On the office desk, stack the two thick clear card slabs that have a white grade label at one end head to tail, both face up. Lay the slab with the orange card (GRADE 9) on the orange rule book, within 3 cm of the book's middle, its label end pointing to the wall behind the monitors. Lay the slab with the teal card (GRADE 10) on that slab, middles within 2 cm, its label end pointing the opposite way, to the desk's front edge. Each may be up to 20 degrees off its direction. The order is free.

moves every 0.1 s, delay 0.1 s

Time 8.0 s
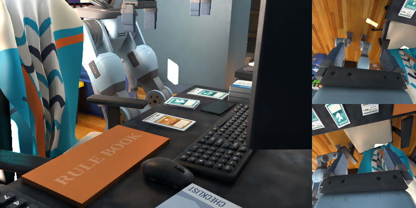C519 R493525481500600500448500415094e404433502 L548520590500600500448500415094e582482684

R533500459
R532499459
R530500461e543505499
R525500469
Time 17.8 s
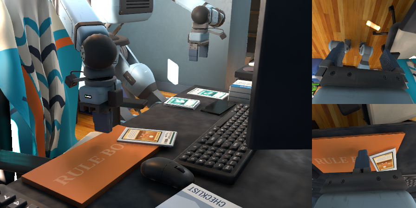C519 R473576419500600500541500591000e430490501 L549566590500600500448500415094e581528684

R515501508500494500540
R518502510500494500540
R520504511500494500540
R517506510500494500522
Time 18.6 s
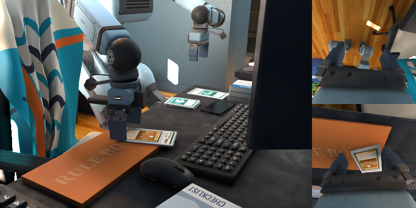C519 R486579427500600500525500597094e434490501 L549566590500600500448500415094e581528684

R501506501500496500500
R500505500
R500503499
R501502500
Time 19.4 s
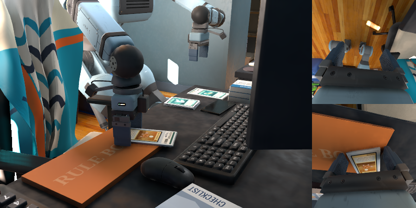C519 R487583427500600500519500598094e436493501 L549566590500600500448500415094e581528684

R500500500500500500460
R500500500500500500490
R500498500500500500490
R500491500500500500490
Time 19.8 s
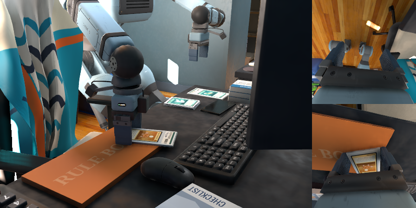C519 R487583427500600500519500598079e436493501 L549566590500600500448500415094e581528684

R500483500e495485498
R500477500
R499477500
R499486500
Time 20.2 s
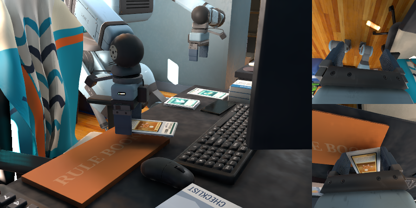C519 R487575427500600500519500598079e433488501 L549566590500600500448500415094e581528684

hold
R500500500
hold
R499499499
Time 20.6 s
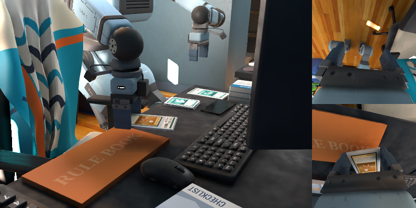C519 R487573427500600500519500598079e432486500 L549566590500600500448500415094e581528684

R493499495500503500500
R485501491500508500500
R475502485500511500500
R468503481500513500500
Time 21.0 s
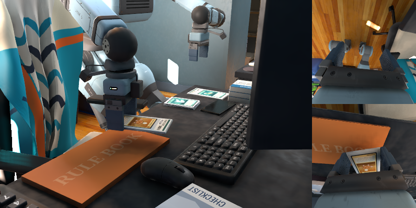C519 R482573424500600500527500596079e431486500 L549566590500600500448500415094e581528684

R464507479500514500500
R465511480500514500500
R474514485499512500500
R484515490499509500500
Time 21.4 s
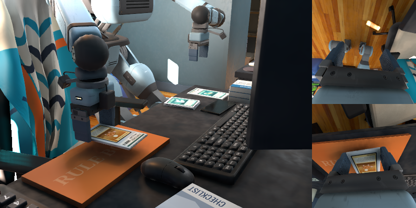C519 R467577415500600501546499589079e431493501 L549565590500600500448500415094e581528684

R493513495
R498511498
R499507500
R500504500
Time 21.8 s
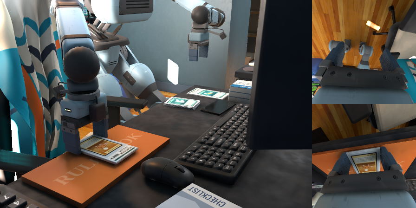C519 R464583413500600500551500586079e435500503 L549566590500600500448500415094e581528684

R499501500500501500500
hold
R500500500
hold
hold
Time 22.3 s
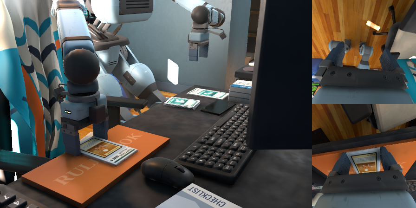C519 R464583413500600500552500585079e436502503 L549565590500600500448500415094e581528684

R501500500500500500515
hold
R500500500
hold
R500499500
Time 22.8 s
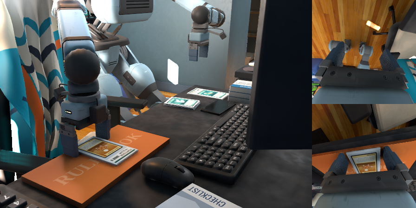C519 R464583414500600500552500585094e436502503 L549566590500600500448500415094e581528684

R501494500
R501489499
R500481499
R501476499e490477495
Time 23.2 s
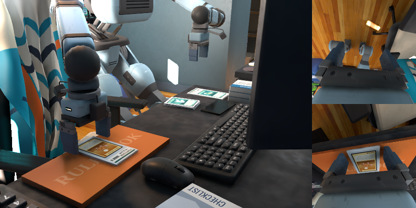C519 R464581413500600500552500585094e435499502 L549566590500600500448500415094e581528684

R501477499
R502482500
R501491500
hold
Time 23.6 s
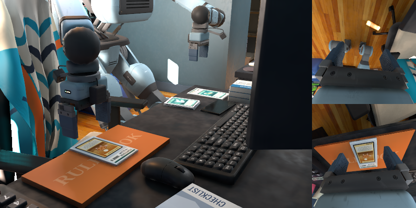C519 R465571413500600500552500586094e431491501 L549566590500600500448500415094e581528684

hold
R500500500500487500500
R500500500500473500500
R499500500500460500500
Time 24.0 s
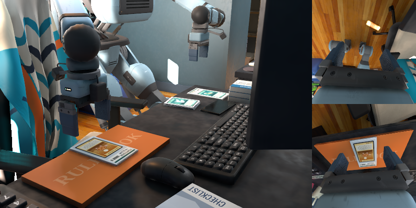C519 R465571413500600500545500589094e430491501 L549566590500600500448500415094e581528684

R500500500500451500500
R500500500500447500500e501500500
R500500500500446500500
R501500500500451500500
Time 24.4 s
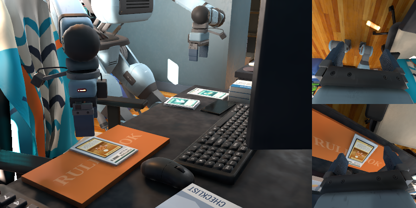C519 R465571413500600500477500597094e430491501 L549565590500600500448500415094e581528684

R501500501500458500500
R508500507500468500500
R517500516500477500500e488486499
R526499525500481500500
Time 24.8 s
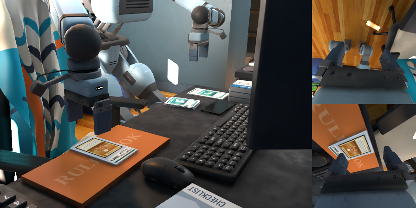C519 R467571414500600500423500564094e428491501 L549566590500600500448500415094e581528684

R533498531500483500500
R537499535500483500500
R538499537500482500500e495488500
R537499539500482500500e498488500
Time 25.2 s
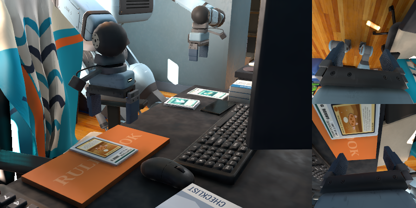C519 R478570425500600500410500544094e423485500 L549565590500600500448500415094e581528684

R536499540500482500500e502491499
R535500541501482500500e503495500
R534500541501482500500e505495500
R533500542500482500500e506494500
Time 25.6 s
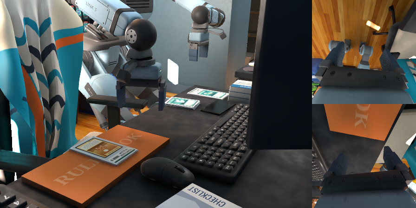C519 R496570445500600500401500513094e423481500 L549565590500600500448500415094e581528684

R532499543500482500500e508495500
R530500544501482500500e509497500
R529501545501482500500e512498500
R528501546500482500500e515498500
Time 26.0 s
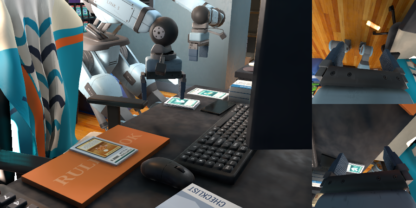C519 R510570465500600500401500485094e427479500 L549565590500600500448500415094e581528684

R527500546500482500500e515495501
R526501547501482500500e517497501
R525501547501482500500e517500501
R523502548500482500500e518499502
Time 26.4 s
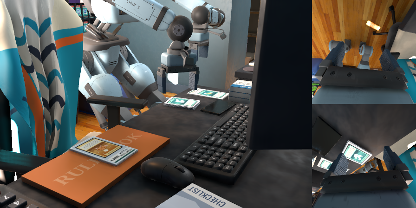C519 R521570486500600500409500459094e434477500 L549566590500600500448500415094e581528684

R521502549500482500500e519499502
R521501549500482500500e522498503 Le501499500
R521502549500482500500e524498504
R520502548501482500500e526500505
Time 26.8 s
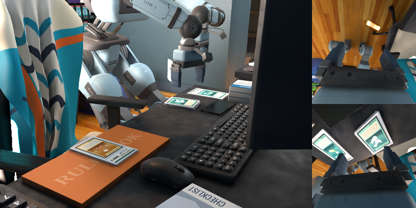C519 R531571507500600500424500435094e443477501 L549565590500600500448500415094e581527684

R519501545501483500500e527500506
R516501536500486500500
R511501526500489500500
R505501514501494500500
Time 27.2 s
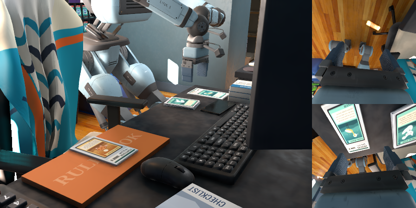C519 R538571527500600500443499418094e454477504 L549566590500600500448500415094e582528684

hold
R500500500
R500499500500500499500
R500500500
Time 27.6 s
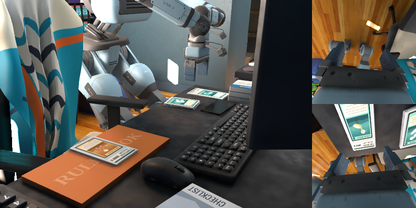C519 R540571530500600500447500415094e456477505 L549565590500600500448500415094e582528684

hold
R500502499
R501509500
R501518500
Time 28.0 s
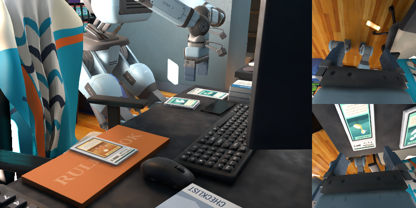C519 R540572530500600500447501415094e455477504 L549566590500600500448500415094e582528684

R501525500500499501500
R501526500e512512504
R501520501e508508503
R500513500e505506502
